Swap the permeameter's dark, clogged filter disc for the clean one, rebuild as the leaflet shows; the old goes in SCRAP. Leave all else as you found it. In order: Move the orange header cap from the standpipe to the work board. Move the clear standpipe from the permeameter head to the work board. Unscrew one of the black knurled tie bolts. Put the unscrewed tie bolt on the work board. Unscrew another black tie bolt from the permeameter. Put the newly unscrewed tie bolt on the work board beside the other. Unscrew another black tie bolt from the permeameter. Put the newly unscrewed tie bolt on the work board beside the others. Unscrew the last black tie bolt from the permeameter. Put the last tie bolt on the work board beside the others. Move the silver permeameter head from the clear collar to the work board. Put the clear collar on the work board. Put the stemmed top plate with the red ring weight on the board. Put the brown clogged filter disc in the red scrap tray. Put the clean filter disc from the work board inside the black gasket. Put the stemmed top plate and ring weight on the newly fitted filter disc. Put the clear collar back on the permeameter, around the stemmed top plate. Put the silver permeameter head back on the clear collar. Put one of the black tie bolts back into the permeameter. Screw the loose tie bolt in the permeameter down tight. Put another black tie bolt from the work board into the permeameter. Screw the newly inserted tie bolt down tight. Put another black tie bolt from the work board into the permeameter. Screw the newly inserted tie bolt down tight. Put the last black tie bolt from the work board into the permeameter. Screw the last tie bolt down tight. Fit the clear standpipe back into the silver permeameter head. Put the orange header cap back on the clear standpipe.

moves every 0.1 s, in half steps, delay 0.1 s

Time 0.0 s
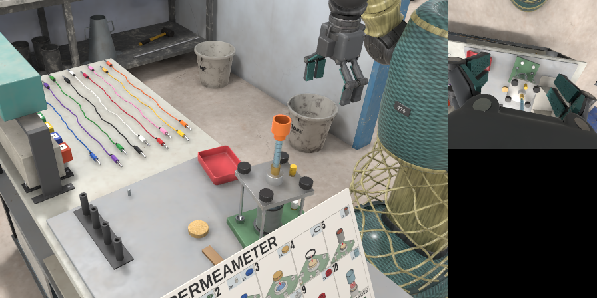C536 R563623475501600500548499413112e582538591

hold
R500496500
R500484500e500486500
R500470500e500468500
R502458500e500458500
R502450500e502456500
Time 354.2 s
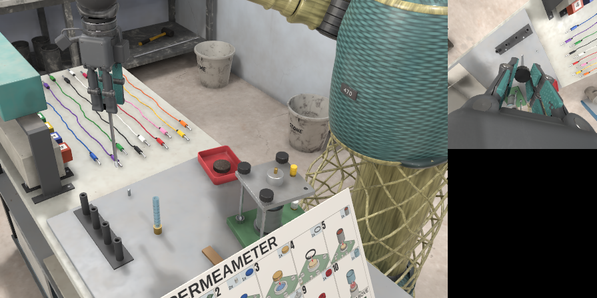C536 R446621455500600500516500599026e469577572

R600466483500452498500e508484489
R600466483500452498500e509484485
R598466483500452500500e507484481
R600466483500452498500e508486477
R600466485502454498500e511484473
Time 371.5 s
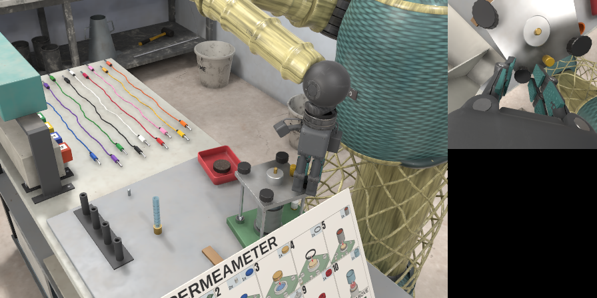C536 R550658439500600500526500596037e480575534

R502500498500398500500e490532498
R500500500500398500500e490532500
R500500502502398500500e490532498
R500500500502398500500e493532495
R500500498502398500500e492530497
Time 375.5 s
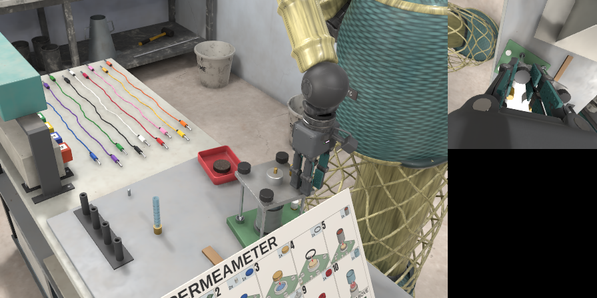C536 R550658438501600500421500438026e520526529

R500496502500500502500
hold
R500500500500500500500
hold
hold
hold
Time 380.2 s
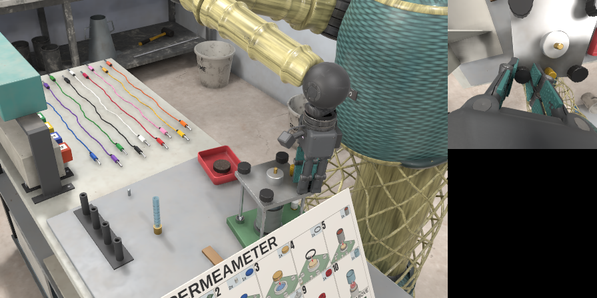C536 R550658439500600501497499600026e479580533

R500498500498602502500e514464500
R502498500498602502500e514466500
R502498500498602502500
R500498500498604502500e520456499
R500498500498604502500e520458499
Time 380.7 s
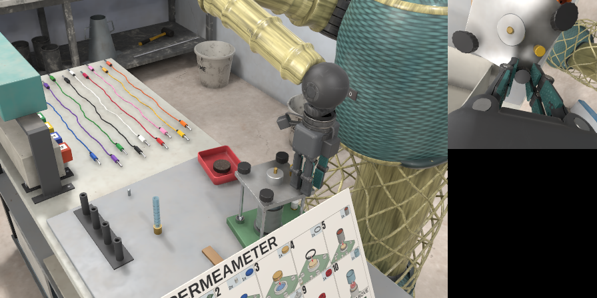C536 R550658439501600501581499559026e483570533

R500498500498604502500e525454498
R500498500500606502500e529450499
R500498500500606502500e531450497
R502498500499606504500e533448496
R502498500499608504500
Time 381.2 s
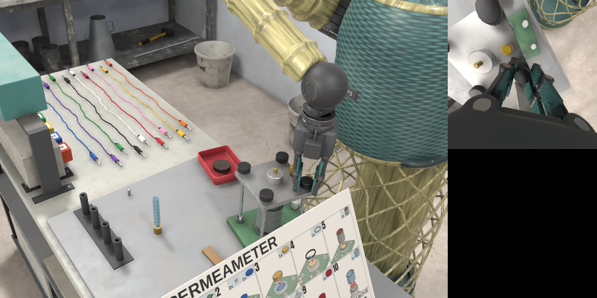C536 R550658439501600500593499463026e489558533

R500498500500608502500e544442493
R502498500500608502500e546444494
R502498500500610502500e552440491
R502498500500612502500e559440490
R502498500500612502500
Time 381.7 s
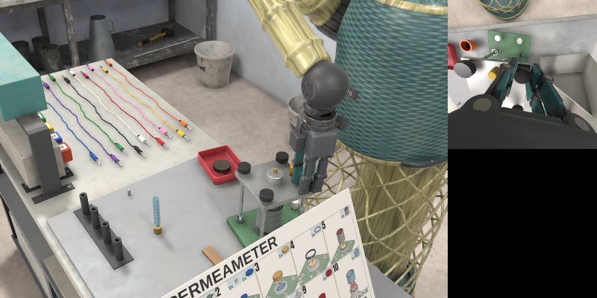C536 R550659439501600500516500401026e500543532

R502498500500612502500e569438488
R502498500500614502500
R500498500500594500500e567450487
R500498500500548502500
hold
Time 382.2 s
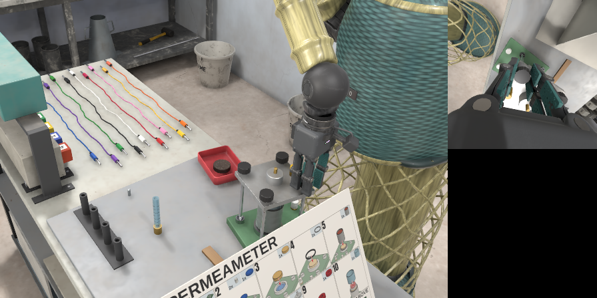C536 R550659439500600500424500435026e518527529

R500498500500502500500
hold
hold
hold
hold
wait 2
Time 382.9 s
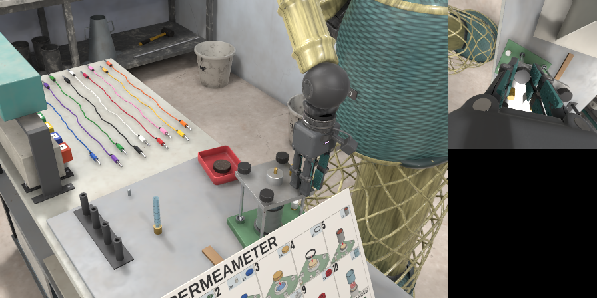C536 R550659439500600500420500439026e520526528

R500500500500450500510e460528507
R502500500500400500500e429554512
R500500500500382500500e423564513
R500500500502382500500e427566510
R502500498502386500500e436564507
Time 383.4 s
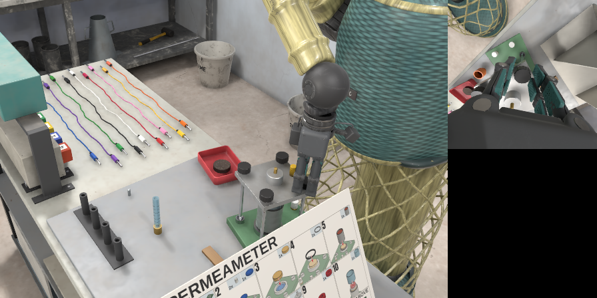C536 R550658439500600500479500402036e508535531

R500500498502388500500e444562507
R500502500502390498500
R500500500500394498500e459554505
R502500500500394500500e461554503
R502500500502394500500e465554502
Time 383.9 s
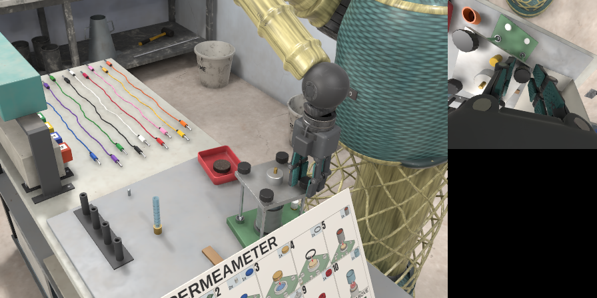C536 R550658438500600500574500433036e493552533

R500502500502394500500e469550501
R500502500500394500500e473548501
R502500500500394500500e475546502
R502500500502394500500e478544500
R500500500502396500500e480542499
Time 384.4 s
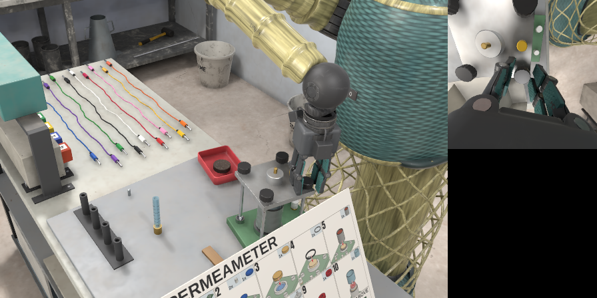C536 R550659439500600500596500528036e485566533

R500500500500396500500e482540501
R500500500500398500500e484538499
R500500500500398500500e486536500
R502500500502398500500e488534498
R502502500502444500484
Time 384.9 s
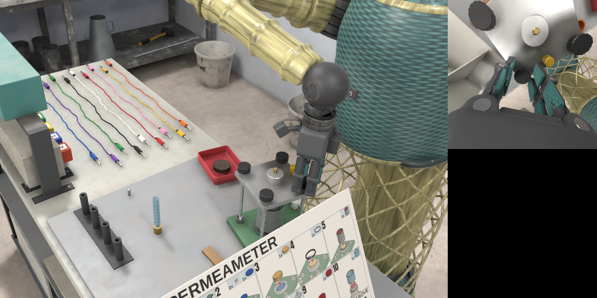C536 R550659439500600500530500595036e480576533

R500500498500526500500e504490499
R500500500498584500500e510470504
R500498500498600502500e514464502
R500498500500602500500
R500498500500602500500e518460499
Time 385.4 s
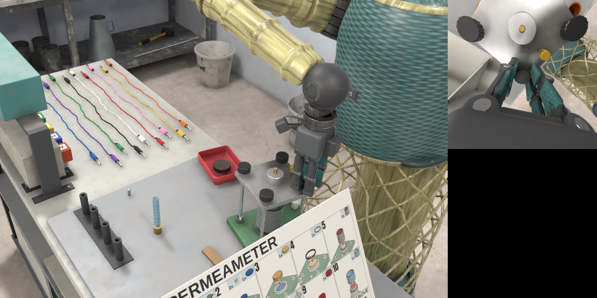C536 R550659439500600500567500574026e481574533

R500498500498600502500e516462501
R500498500498600502500
R500498500500602502500e525454498
R500498500500602502500
R500498500500578502500e521464498
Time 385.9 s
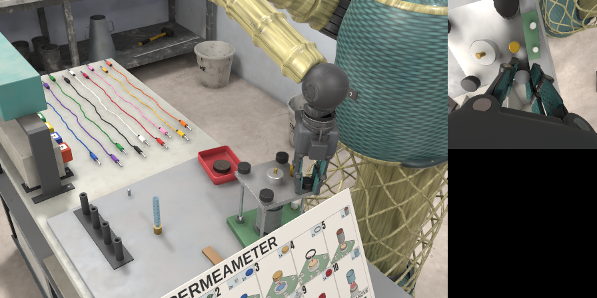C536 R550659439501600500599499487026e486563533

R500498500500536502500
hold
hold
R500498500500522502500
R500498500500542502500
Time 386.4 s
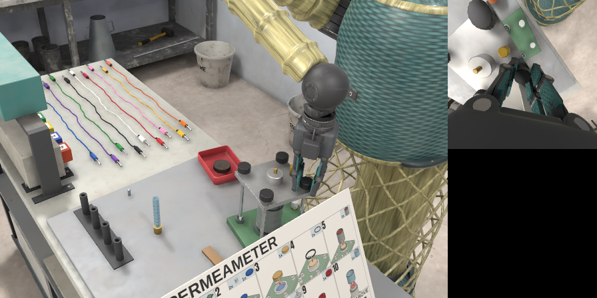C536 R550659439501600500592500460026e488559533

R500498500500548502500e516476499
R500498500500550502500
R500498500500550502500e519474497
R500498500500550502500
R500498500500550502500e521472498
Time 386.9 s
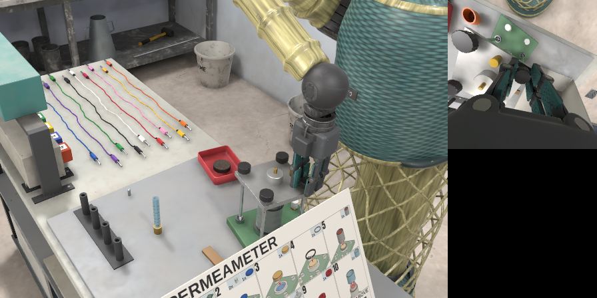C536 R550659439501600500564500423026e493553533

R500498500500550502500
R500498500500550502500e523472496
R500498500500550502500
R500498500500550502500
R500498498500548502500e525472496
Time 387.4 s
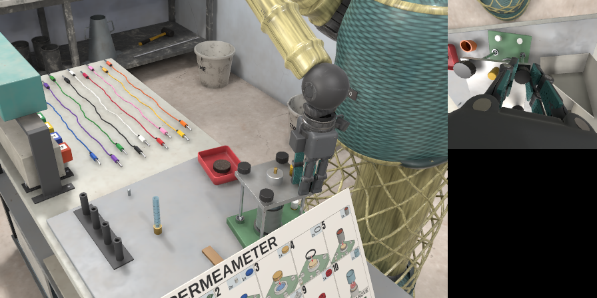C536 R550659439501600500522500402026e498546532

R500498500500538502500
R500500500500494500500
hold
hold
hold
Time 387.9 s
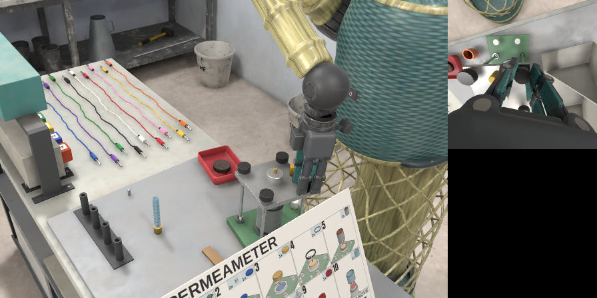C536 R550659439500600500511500401026e501543532

hold
R500500500500512500500
R500500500500526500500e511490498
R500500500500520500500
R500500500500508500512
hold
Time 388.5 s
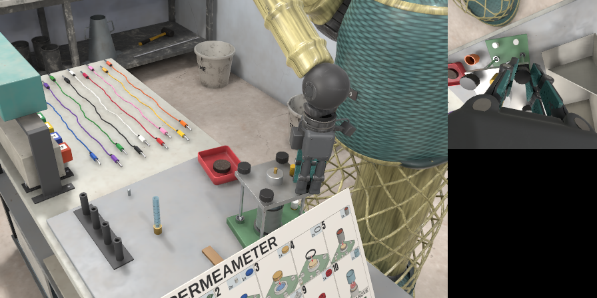C536 R550659439500600500500500400026e502541532

hold
hold
hold
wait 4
R502502500
hold
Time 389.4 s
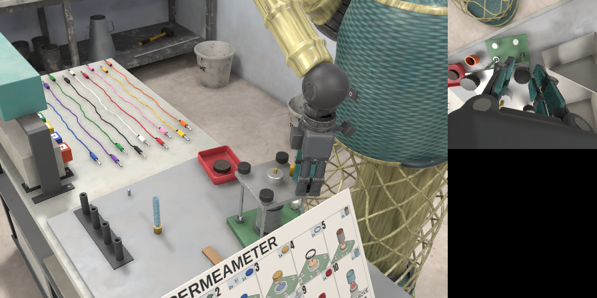C536 R550659439500600500499500400038e502541532

R500500500
hold
R500494500
R500474500
R500450500e502482523
R492426501500496500500e496482536
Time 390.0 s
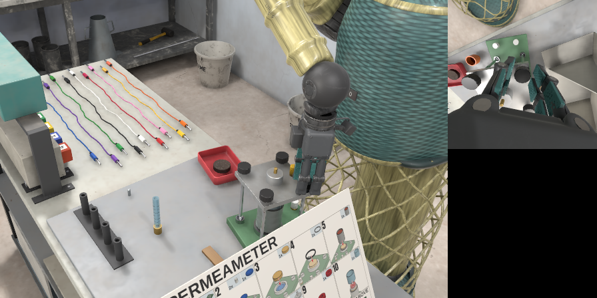C536 R550657439500600500499500400038e503540532

R475416502500492500512e490484545
R445428503500488500500e477496549
R416452502500488500500e467510549
R400480503500488498500e460524544
R392500504500486500500e457534537
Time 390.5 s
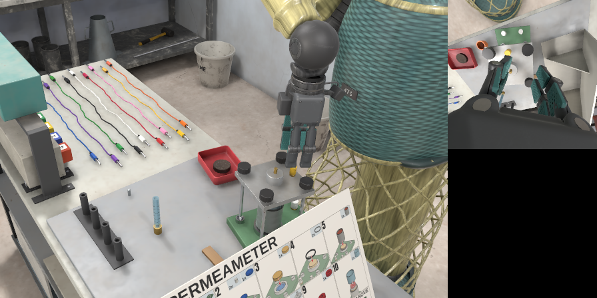C536 R538638439500600500507500400050e498538545

R389512505502486500500e458538531
R391520506502488500500e461540528
R394526504500488502500e463540524
R394530504500486502500e466542520
R394532504500486502500e468542519
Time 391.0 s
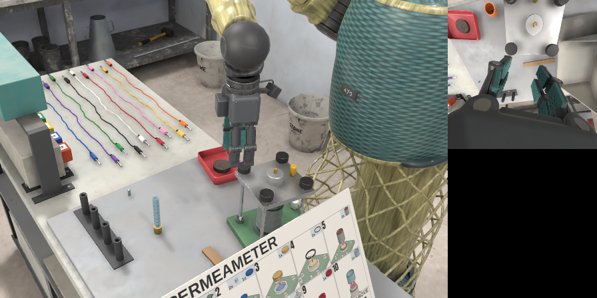C536 R509642440501600500519500402050e487549554

R394534502500488502500e469544515
R396536502500488502500e471544513
R398544505500486502500e472546509
R404554504500486500500e475548504
R415562501500488502500e476552500
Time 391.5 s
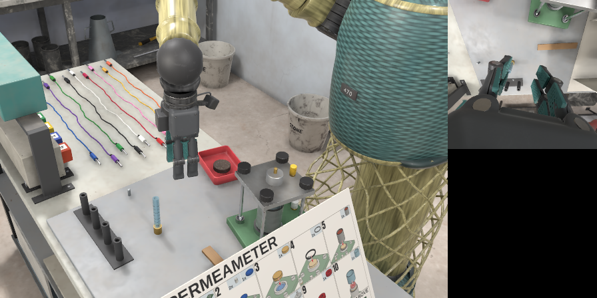C536 R480652442501600500532500405050e478561558

R437568501500488502500
R459568501500488502500
R480556499500490502500
R494540497500492502500e493524495
R500522498
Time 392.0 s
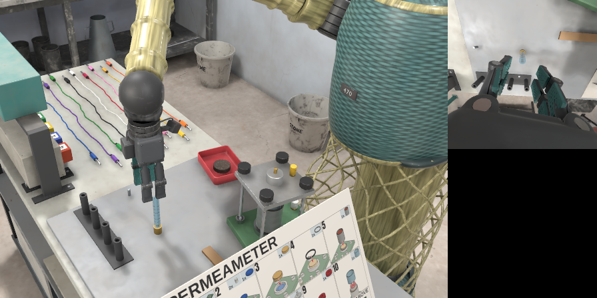C536 R464669443501600500542500409050e473573556

R502506500
hold
hold
hold
hold
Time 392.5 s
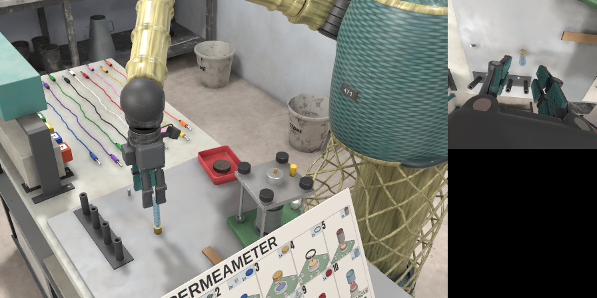C536 R464672442500600500544500410050e472575556

R501522504500500500482
R501544506
R499554504e490528496
R500550500e490530496
R500536500
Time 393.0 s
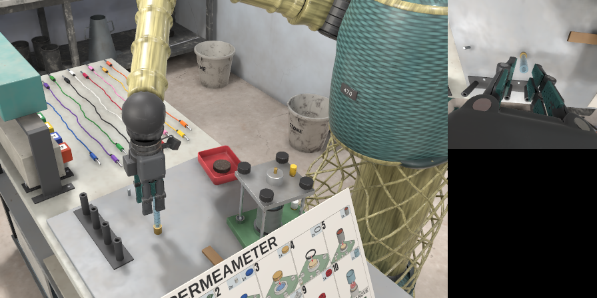C536 R464681443500600500544500410032e471579555

R500522500
hold
R500502500
R500500500498500500468
hold
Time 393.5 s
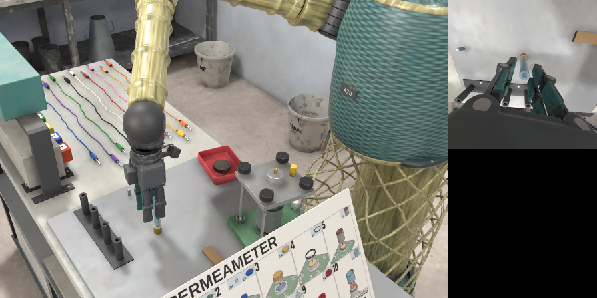C536 R464685443500600500544500410032e471582554

R502498500500500500500
hold
hold
hold
R500478500
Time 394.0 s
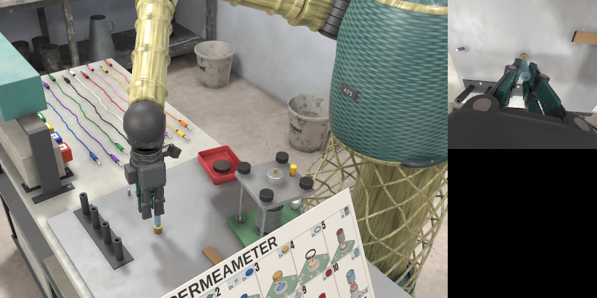C536 R464685443500600500544500410013e471582555

R502452500
R508426499e508466514
R518412499e512460514
R530408501e516452513
R540408501e518448511
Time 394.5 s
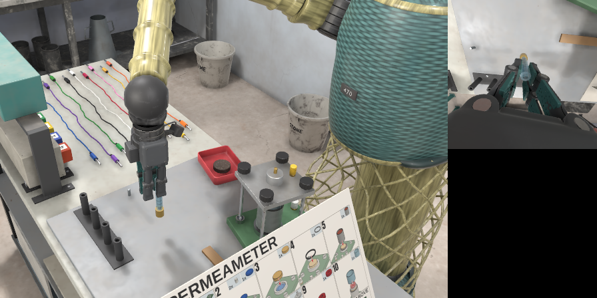C536 R466668443500600499544499410013e472574558

R553412499e519450509
R563420499e521452506
R571430500e524452504
R577434501e524454502
R583440500e523458498
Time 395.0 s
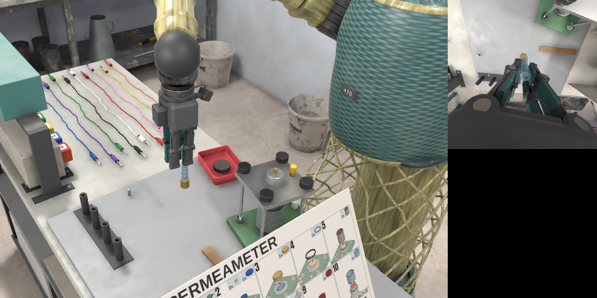C536 R483646443500600499544500410013e478560560

R587446499e523460496
R589452499e526460492
R591456500e528462491
R593458500500502498500e528464489
R593464500e529466487
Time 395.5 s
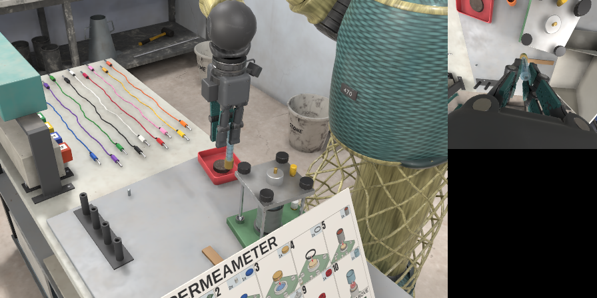C536 R507632443500600500544500410013e485548559

R589472499e527468484
R581482500500500500500e523474482
R567500499e516486480
R545516500
R522524500
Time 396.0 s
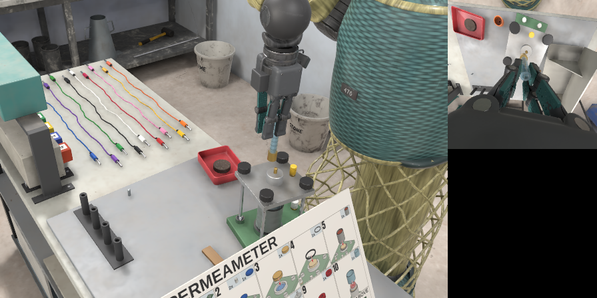C536 R529628443500600500543500410013e492540555

R506522499
R502512500
hold
R500500500
hold
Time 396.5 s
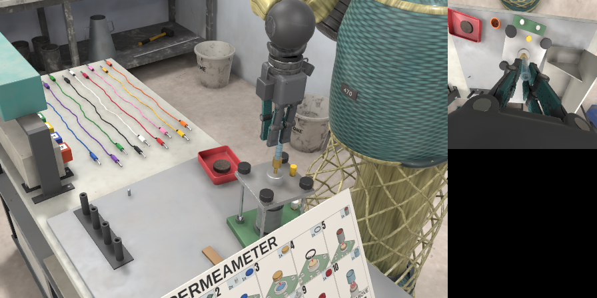C536 R530632443500600500543500410013e493541553

hold
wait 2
R500500500
R500506498
R500510498
R500510498
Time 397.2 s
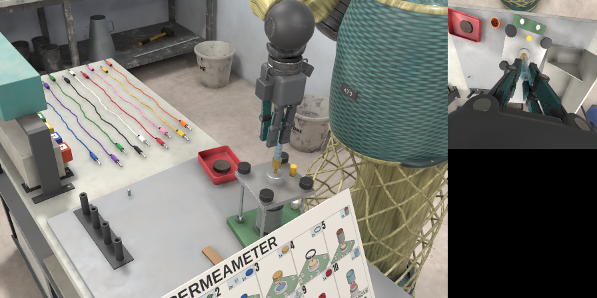C536 R530632443500600500543500410013e493541553

R500510500e494508497
R500510500e494510497
R500508500
R500504500
hold
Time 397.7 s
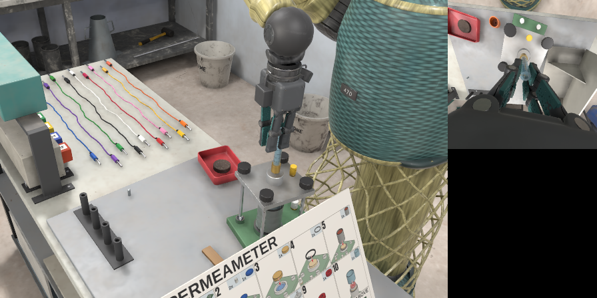C536 R530635443500600500543500410013e492542552

hold
R500508500
R500516500
R500518498
R500522500
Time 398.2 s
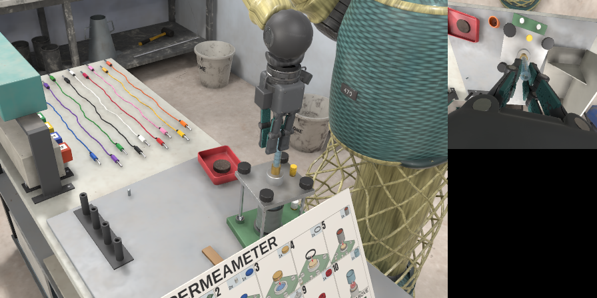C536 R530636443500600499543499410013e492543552

R500524500
hold
R500522500502500502500
hold
hold
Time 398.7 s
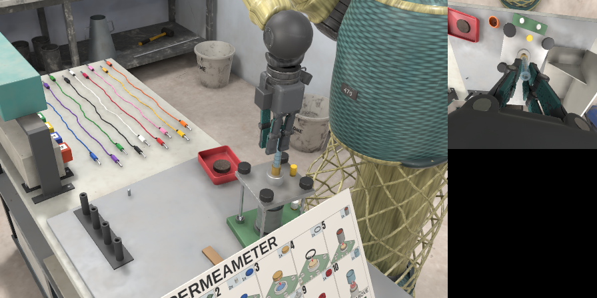C536 R530637443500600500543500410013e492542551

R500514500
R500506500e498504498
R500500500
R500496500
R500494500
hold
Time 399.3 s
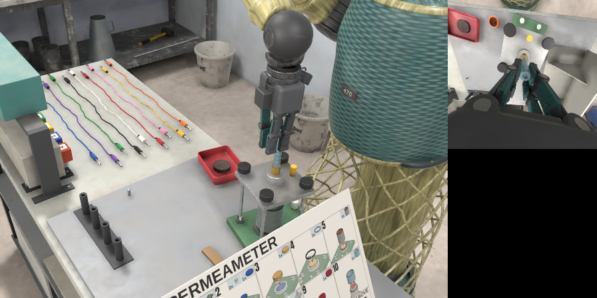C536 R530636443500600500543500410013e492543551

hold
R500498500
R500500500500500500518
hold
hold
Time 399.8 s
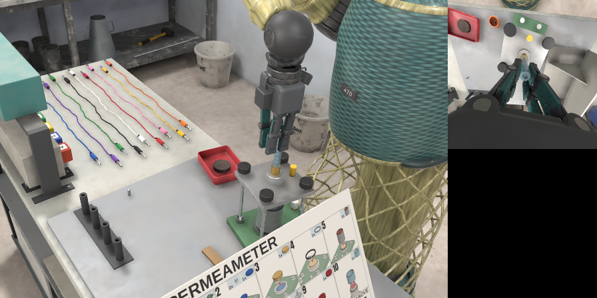C536 R530636443500600500543500410017e492543551

hold
hold
hold
R502474500
R502448500e508484514
R502434502e507482517
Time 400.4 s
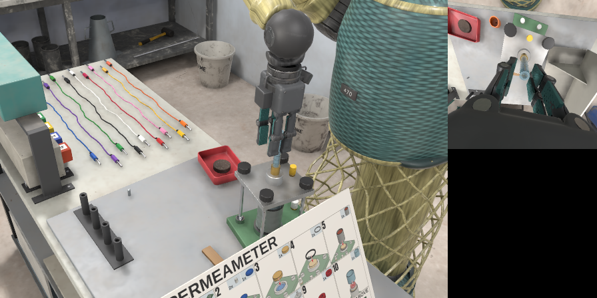C536 R530634443500600500543500410032e493541552

R501436508500500500528e511478520
R501450529e506480538
R505470556e498484557
R505490586e491490578
R505508602e487496589
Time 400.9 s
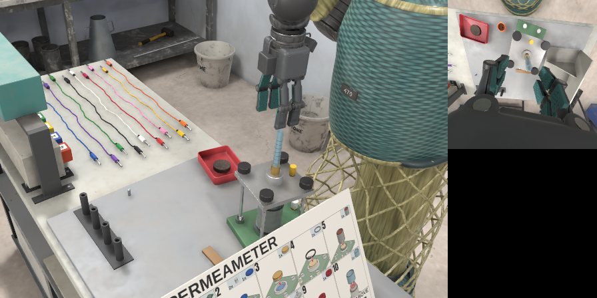C536 R531620449500600500543500410059e494536561

R505532602e483504586
R504552592e481514574
R503574574e479522549
R502590557e477528525
R503600541e475532504
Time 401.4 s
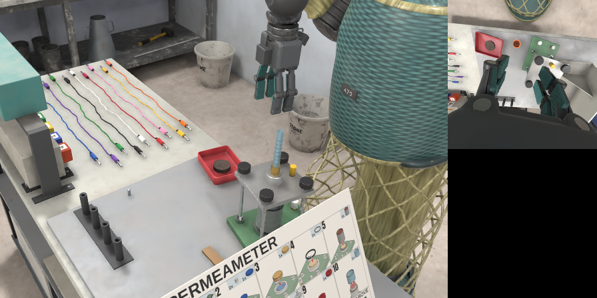C536 R532631475499600499543500410060e489538582

R501606529e476534488
R501608520e476536474
R502608514e476538465
R501608508e477540457
R499606504e478544453
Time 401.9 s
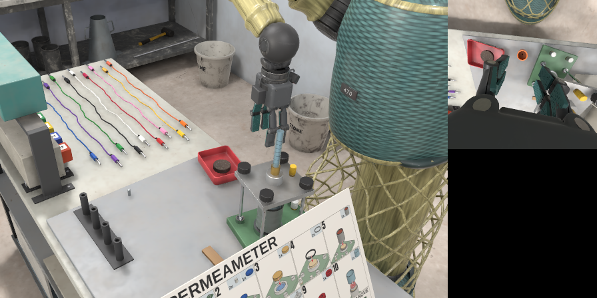C536 R532660483500600500543500410060e483548578

R500596500e480542454
R500582500e485538459
R500560500e489530472
R502538500
R500518498
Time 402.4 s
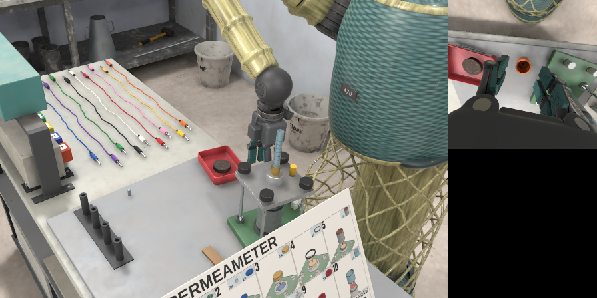C536 R532684484500600500543500410060e477559567

R500506500
hold
hold
hold
R500518500500502500492
R500536500
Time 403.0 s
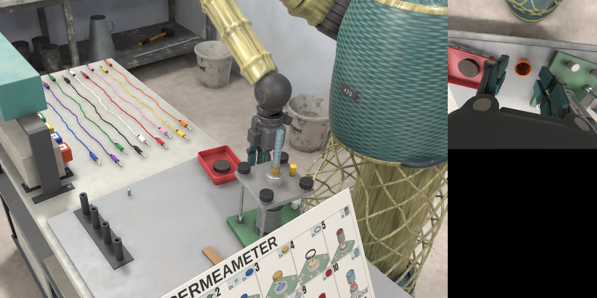C536 R532687484500600500543500410060e477560565

R502542498e489528480
R500536498
R500526500
R500516500
hold
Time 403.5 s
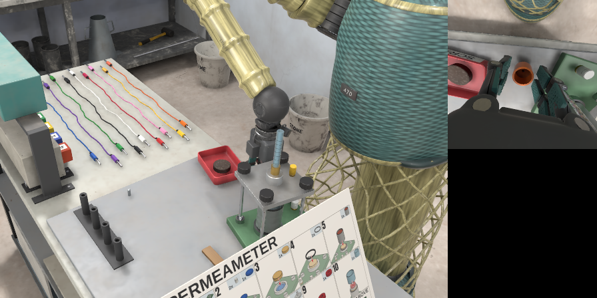C536 R532696483500600500542500409052e475566561

hold
R502500500500498500479
hold
R500500500500500500500
hold
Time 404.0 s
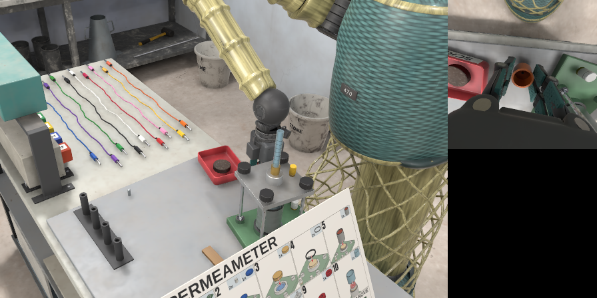C536 R532697483500600500543500410034e475566560

hold
hold
R502476500
R502448500e507472528
R502420500e511460542
R500406500e516450547
